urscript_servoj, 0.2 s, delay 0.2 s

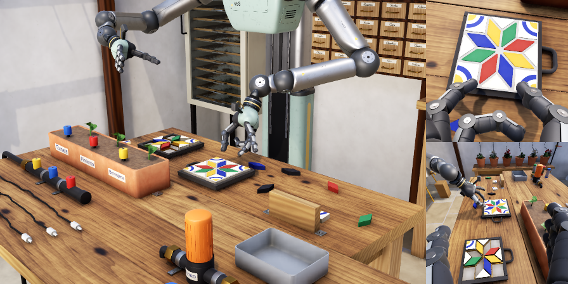R joints 40 50 -35 90 -65 33 119, 552 -142 316, 6 95 -31, 100 -4 7, 126, tips 0 -75 145, 23 74 147, 0 74 147, -23 74 147. L joints -8 45 -28 117 -8 -58 150, 491 270 73, 61 4 -79, 6 -100 -1, 53, tips 0 36 145, 23 -103 128, 0 -34 147, -23 22 98. Torso joints 861. Base. Camera 1635 1422 646, -64 -70 -32, -73 68 -2
servoj([0.6944, 0.8778, -0.6188, 1.5710, -1.1395, 0.5821, 2.0772]) # right
rq_move(0) # right
set_thumb([0.000, -0.075, 0.145]) # right
set_index([0.023, 0.074, 0.147]) # right
set_middle([0.000, 0.074, 0.147]) # right
set_ring([-0.023, 0.074, 0.147]) # right
servoj([-0.1406, 0.7894, -0.4857, 2.0418, -0.1350, -1.0147, 2.6239]) # left
rq_move(149) # left
set_thumb([0.000, 0.036, 0.145]) # left
set_index([0.023, -0.103, 0.128]) # left
set_middle([0.000, -0.034, 0.147]) # left
set_ring([-0.023, 0.022, 0.098]) # left
set_torso([0.861])
set_base([0.000, 0.000, 0.0000])

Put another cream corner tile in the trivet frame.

servoj([0.6952, 0.8774, -0.6191, 1.5709, -1.1397, 0.5813, 2.0774]) # right
servoj([-0.2471, 0.7859, -0.1439, 1.9341, -0.4166, -0.8237, 2.6692]) # left
rq_move(148) # left
set_thumb([0.000, 0.036, 0.146]) # left
set_index([0.023, -0.103, 0.129]) # left
set_middle([0.000, -0.035, 0.147]) # left
set_base([0.000, 0.000, -0.0001])
